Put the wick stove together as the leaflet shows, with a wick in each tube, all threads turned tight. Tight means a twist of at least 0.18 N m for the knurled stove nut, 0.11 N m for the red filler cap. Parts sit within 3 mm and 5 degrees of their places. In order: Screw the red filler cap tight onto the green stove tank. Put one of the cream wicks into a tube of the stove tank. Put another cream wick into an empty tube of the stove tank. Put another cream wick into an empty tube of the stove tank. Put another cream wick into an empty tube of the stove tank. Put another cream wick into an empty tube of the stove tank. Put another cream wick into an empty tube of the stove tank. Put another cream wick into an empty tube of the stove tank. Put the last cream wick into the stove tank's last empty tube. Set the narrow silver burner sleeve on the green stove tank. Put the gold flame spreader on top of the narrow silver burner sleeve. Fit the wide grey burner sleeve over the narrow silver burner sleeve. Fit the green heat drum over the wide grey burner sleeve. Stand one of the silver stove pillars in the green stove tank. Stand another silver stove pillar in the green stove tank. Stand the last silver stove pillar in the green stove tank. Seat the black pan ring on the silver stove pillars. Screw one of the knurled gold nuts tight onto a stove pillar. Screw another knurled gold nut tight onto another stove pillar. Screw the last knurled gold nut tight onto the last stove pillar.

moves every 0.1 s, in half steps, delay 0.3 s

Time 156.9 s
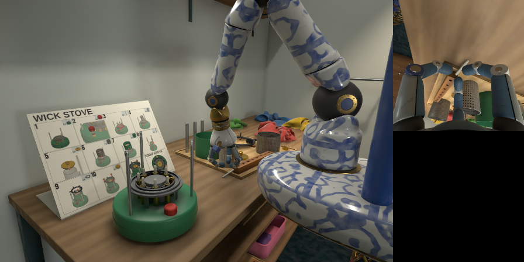C515 R530588449520597513436503577019t500481633i514508633m485508633e542455411

R500506504m499501501
R500506504i501500500
R498506505
R500506504
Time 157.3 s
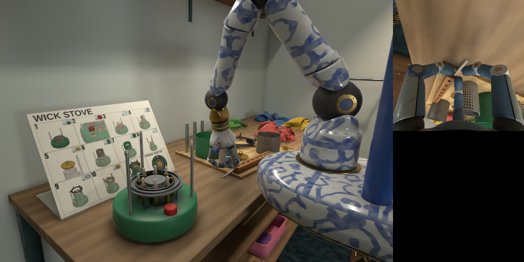C515 R530589450520597513436503577017t500483633i514508632m486508632e541456412

R500506504
R500506504
R498508505
R498508505
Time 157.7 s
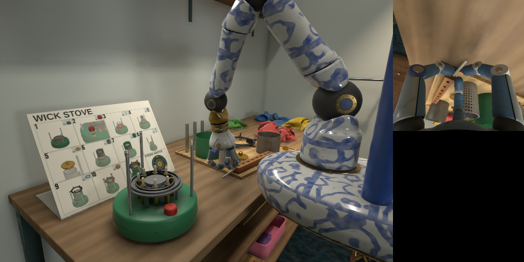C515 R530591451520597513436503577017t500484633i514508632m486508633e540457413

R498506505
R499506507
R499508507
R498508505
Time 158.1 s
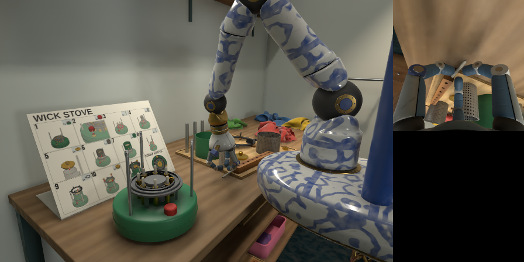C515 R529592452520597513436503577017t500484633i514508632m486508633e538459414

R498508505
R499510507
R500508506
R500504504
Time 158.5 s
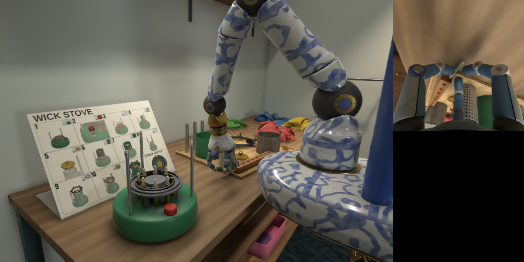C515 R529594453520597513436503577017t500484633i514508632m486508633e537460415

hold
hold
hold
hold
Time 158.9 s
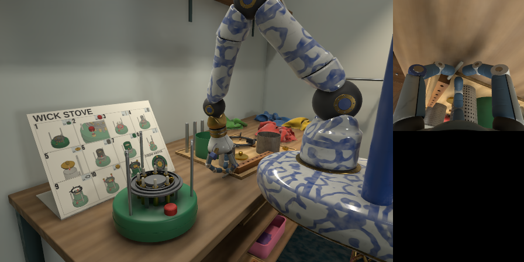C515 R529595454520597513436503577017t500484633i514508632m486508633e536461416

R500502500501502502500
R501506502501504502500
R502510504500504500500
R500512506500506500500
R500510504
R500510500
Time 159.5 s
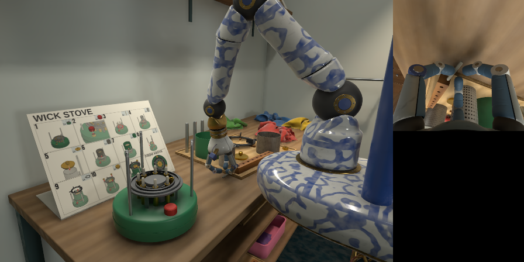C515 R529597455520597513438502578017t500484633i514508632m486508633e535462417

R499510498
R500510500
R500508500
R500506500
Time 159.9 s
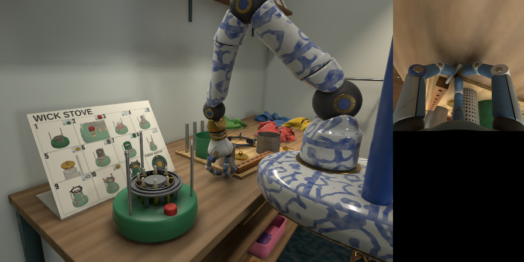C515 R529599455520597513439502579017t500484633i514508632m486508633e533464418

R500504500
R500504500
hold
R502502499
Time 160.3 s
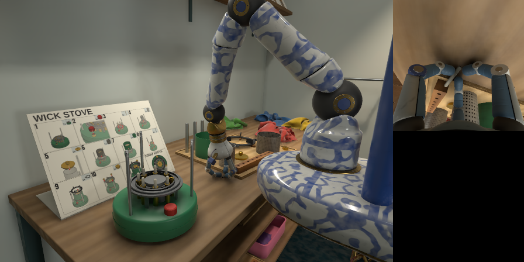C515 R529601455520597513439502579017t500484633i514508632m486508633e532465418

R502502499
R500504500
hold
R500498500i500500501
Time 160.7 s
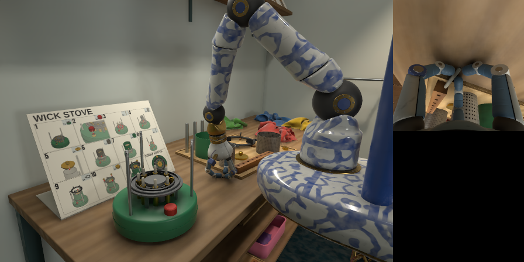C515 R529601455520597513439502579017t500484633i514508632m486508633e532466419

hold
hold
hold
hold
hold
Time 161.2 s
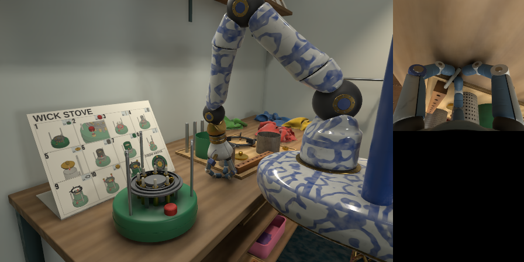C515 R529601455520597513439502579017t500484633i514508633m486508633e532466419

Rt500504500i497498500m503498500
Rt500505500i496497500m504497500
Rt500505500i495497500m504497500
Rt500505500i495497500m504497500
Rt500499500i500500499m505497500
Rt500499499
R501502502m505497499
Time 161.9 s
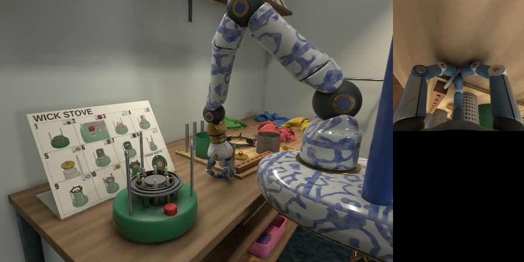C515 R529601455520597513439502579009t500488633i511506634m489506633e532465419

Rt500502499i498499499m501499499
Rt500504498i495497497m503498497
Rt500505498i494497497m504497496
Rt500504498i495497497m503497497
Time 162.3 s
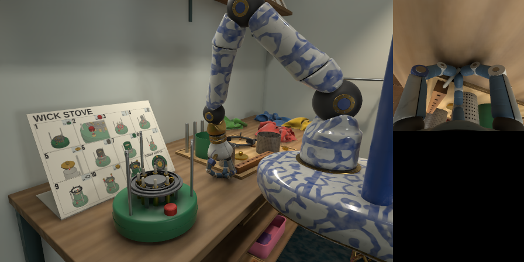C515 R529601455520597513439502579008t500487633i512506633m493505634e532466419

Rt500503499i496497498m502497498
hold
Ri496497497
hold
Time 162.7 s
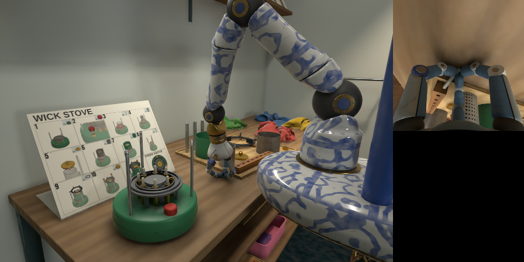C515 R529601455520597513439502579007t500488633i511506633m493505633e532466419

hold
R501496497499500503500
R502492495496500506500
R501490493491500510500
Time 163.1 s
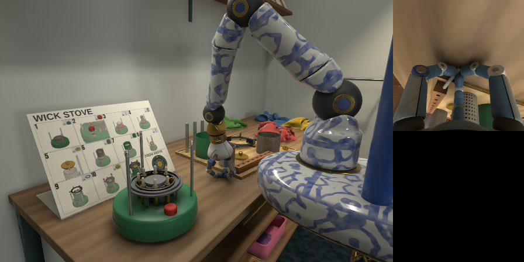C515 R529601455520597513439502579007t500488633i511506633m493505633e532466419

R500488494487498516500
R501486493484498520500
R501486493482500523500t500503498i495496496m502496498
R502486495480500526500t500504498
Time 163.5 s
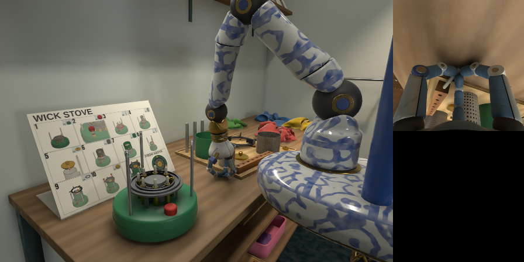C515 R529600454514599509439502579007t500488633i511506633m493505633e538462424

R502486499479498526500
R501486502477498527500i495495495
R502486504478500529500
R503488503478500529500
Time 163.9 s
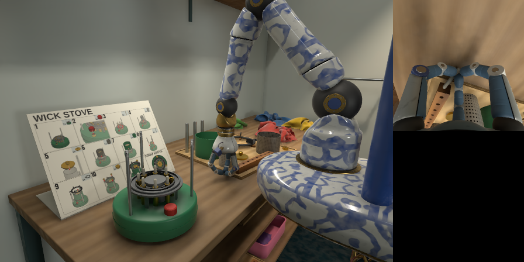C515 R529597452497600496438501578006t500488633i511506633m493505633e553457440

R504488505478498529500
R504488505478498529500
R505490507478500529500
R504492505479500528500
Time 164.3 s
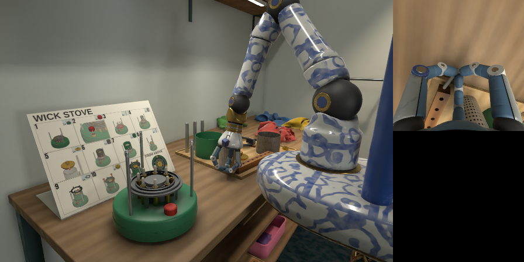C515 R529595451478596480437501578006t500488633i511505632m492505633e575460457

R504492505482500525500
R503494503489500515500i495498497m503495497
Rt500503498m502496497
Ri496499498m502497498
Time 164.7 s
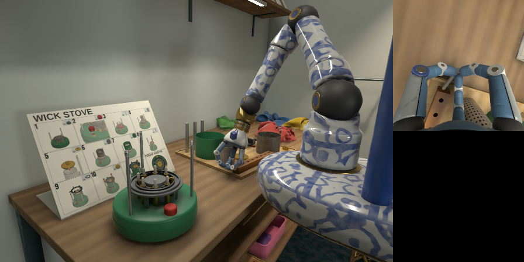C515 R529592452460585467436500577006t500488633i511505632m492505633e595469468

R500500500498500501500
hold
hold
hold
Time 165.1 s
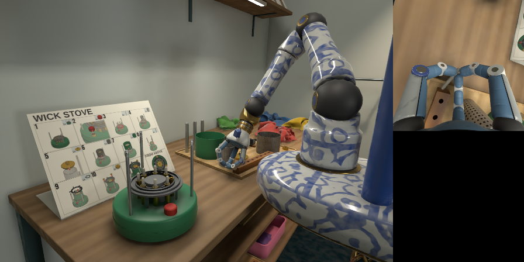C515 R529592452456582464436500577006t500487633i510505632m492505633e598470469

R501502502
R502504504
hold
R503500501
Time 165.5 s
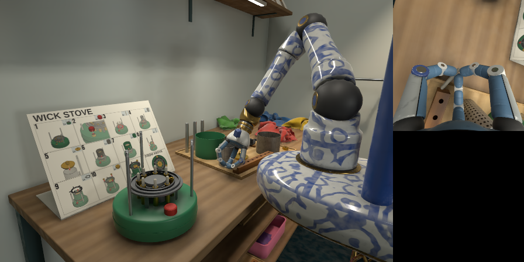C515 R529592452456582463436500577006t500488633i510506632m492505633e598471469

R503498501
R503494503
R503492503502500499500
R503492503
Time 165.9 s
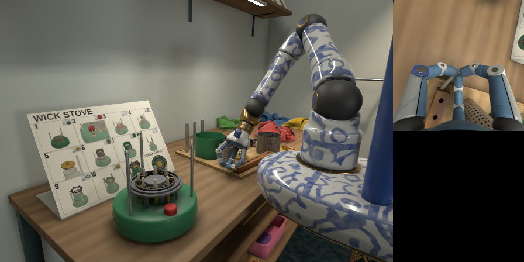C515 R530592452456582463436500577006t500488633i510506632m492505633e598471469

R503492503
R504492505
R506492504i497497498m503496497
R507492506501500497500m503496496
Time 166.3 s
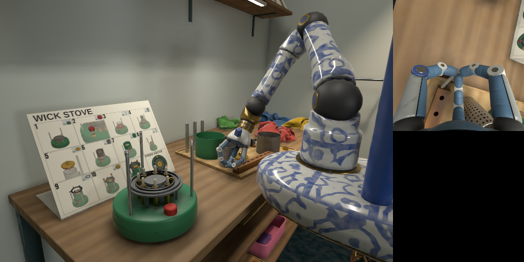C515 R530591453456582464436500577006t500487633i510506632m492505634e599469468

R507492506
R507492506i498498499m502496497
R508492508m503496497
R507494506502500499500i499498499m502496497
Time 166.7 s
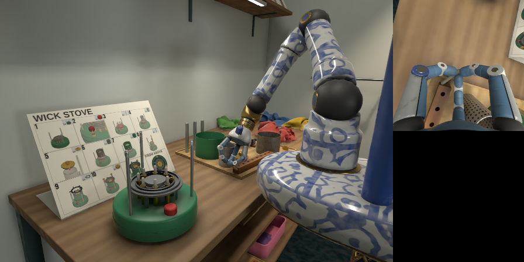C515 R531589454457583464436500577006t500487633i510505632m492505634e599467466

R507494506
R509494505
R509496507
R508496508502498499500i501499501
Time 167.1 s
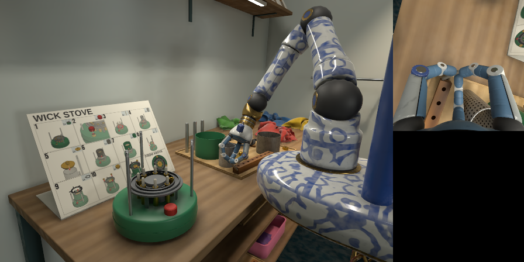C515 R533588455457583465436500577006t500487633i509505631m492505633e600465464

R508496508
R507496506
R503494503498500501500
R501492502495500504500
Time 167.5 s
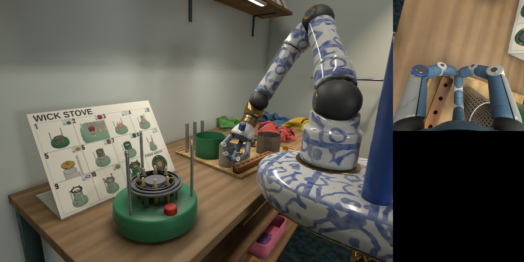C515 R534586457458584465436499577006t500487633i509504631m492505633e601464463

R503486501491500510500
R506482504488500514500
R510482509488500514500t500505497m504495496
R514484512488500514500i499500500
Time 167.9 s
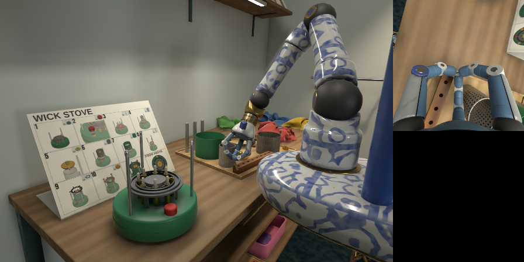C515 R535585457456582463436500577006t500487633i509504631m492505633e604465464

R521490513489500511500
R525496513493500509500i498500499
R522500510
R514502507
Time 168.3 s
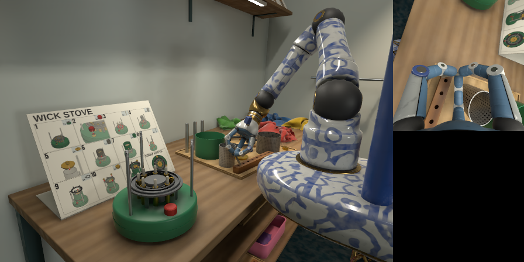C515 R537581459448574457436500577006t500488633i510504632m492505633e612469464

R506502504
hold
hold
hold
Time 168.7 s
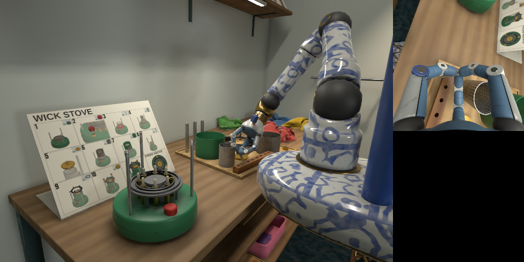C515 R541581461446571455436500577005t500488633i509504632m492505633e616470465

hold
R500498500500500506500
R500496500503500512500
R503496501505500517500
R503496501506500524500
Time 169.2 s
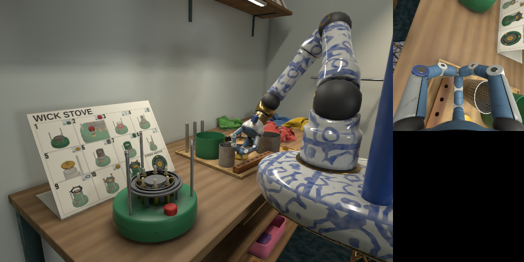C515 R541581461445570455436498577005t500488633i509504632m492505633e617471465

R502496499505498526500
R502498499507498527500
R500502500507500527500
R501502502506500526500
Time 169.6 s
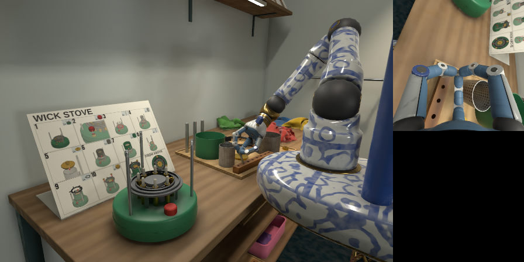C515 R541580461434562457437485576005t500488633i509504632m492505633e627477465

R501502502505500522500
R502504499503500516500
R502504499503500512500
R500502500501500508500i498501500
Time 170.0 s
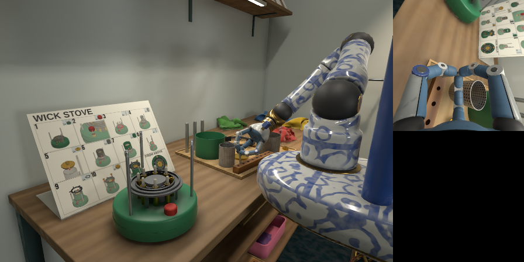C515 R541580461424551460441470575005t500488633i509504632m492505633e639488464

hold
hold
hold
hold
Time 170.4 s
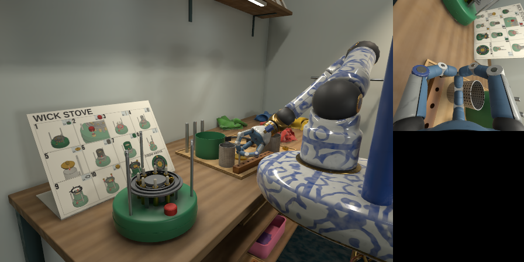C515 R541580461420546460443465574005t500488633i509505632m492505633e642493464

hold
R500500500502498506500t500502498i500500499m503496497
R499502498503500512500
R501502497503500512500
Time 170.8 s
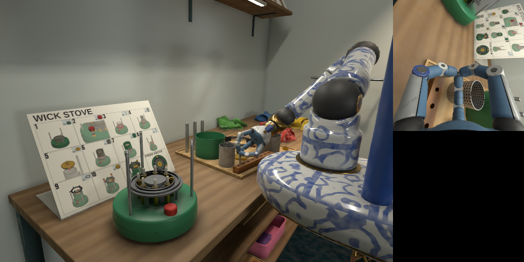C515 R541580461421546460443465574005t500488633i509505632m492505633e642492464

R501502497501500508500t500503498
R499502498502500504500
R500502500501500502500
R500500500
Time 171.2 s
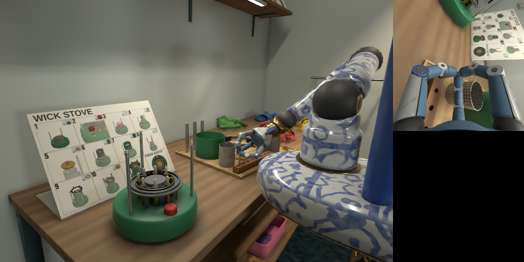C515 R541581460417541461445460574005t500488632i509505632m492505633e646498463

hold
hold
R497500499
hold
R497502499
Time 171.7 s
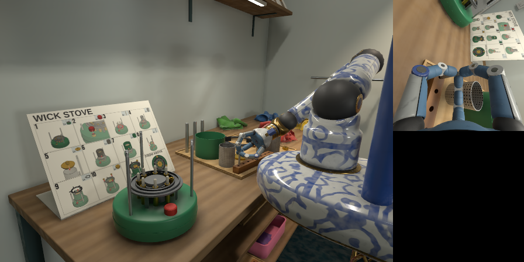C515 R541581460417540461446459573005t500488632i509505632m492505633e646499463

hold
R500504500
R500506500
R500506500
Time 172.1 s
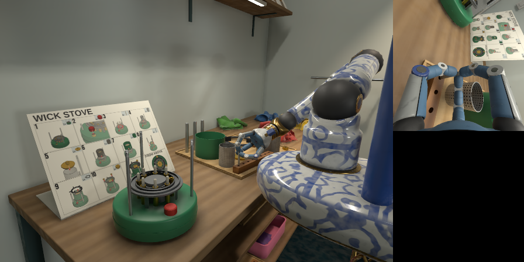C515 R540581460417540461446459573005t500488632i509505632m492505633e646499463

R500506500
R500508500
R500510500
R500512500
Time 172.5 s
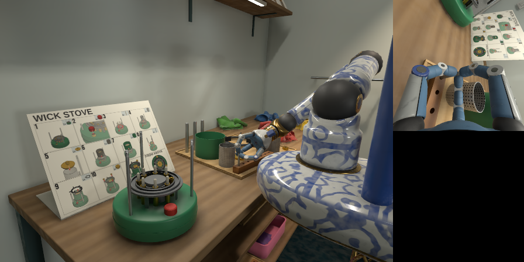C515 R540582460417540461446459573005t500488632i509505632m492505633e646500464

R500512500
R500510500
R500508500
hold
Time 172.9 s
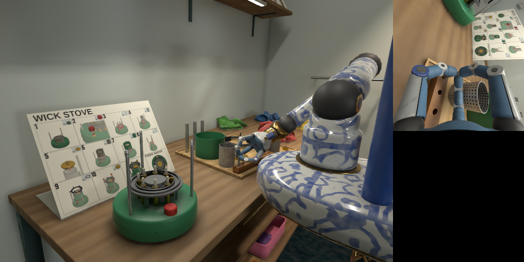C515 R540585460417540461446459573005t500488632i509505632m492505633e646502465

R500502500
hold
hold
hold
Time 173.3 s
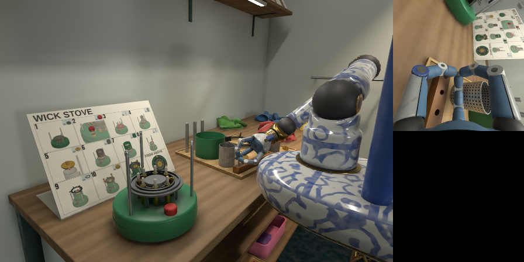C515 R540586460417540461446459573005t500488632i509505632m492505633e646503465

Rt500501499m502498499
Rt500499500m501500500
Ri501501500m499500500
Rt500498500i502501500m498501500
Rt500498500i503502500m497501500
Rt500497500i503502500m497502500
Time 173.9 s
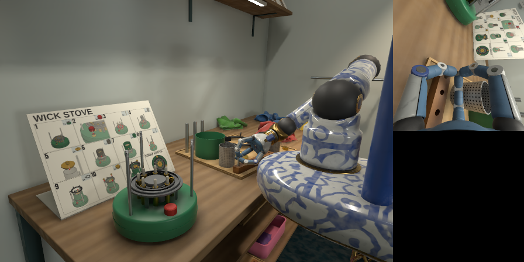C515 R540586460417540461446459573007t500487633i509505632m492505633e646503465

Rt500493500i507504501m491505500
hold
hold
hold
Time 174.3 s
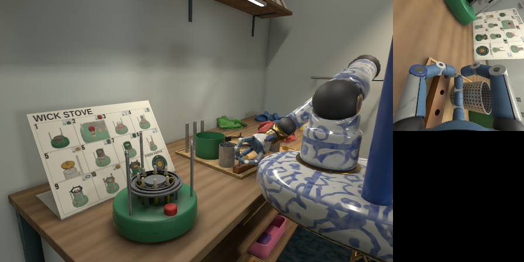C515 R540586460417540461446459573015t500483633i513508632m488507633e646503465

hold
hold
hold
hold
hold
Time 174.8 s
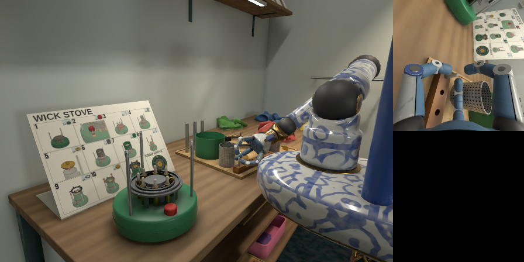C515 R540586460417540461446459573026t500479633i518510633m482511633e646503465

R500498500
R500496500
R500494500
R499484498
R499468498
R499464498503502492500
R500476500507504480500
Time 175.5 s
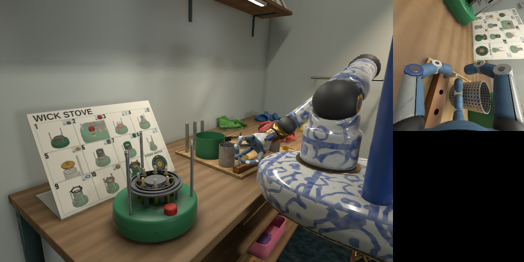C515 R540584460417540461446459573026t500479633i518510633m482511633e646502465

R499484498509506470500
R497486499510506467500
R497486499510506467500
R497488499510506467500
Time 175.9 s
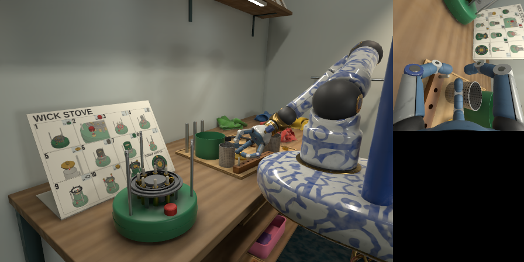C515 R540579460422553465443463573026t500479633i518510633m482511633e641487462

R499488498510508467500
R499488498510508467500
R499490498510506467500
R500490500509506466500
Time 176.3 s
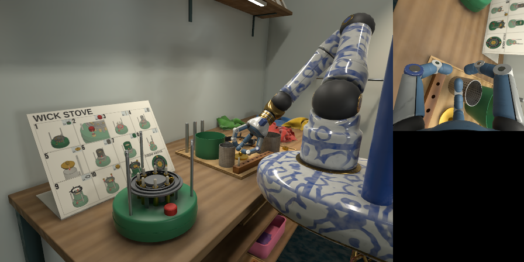C515 R541577460437573474438473574026t500479633i518510633m482511633e626467456

R500490500511506465500
R502490499512506467500
R502492499510506467500
R500496500510506467500
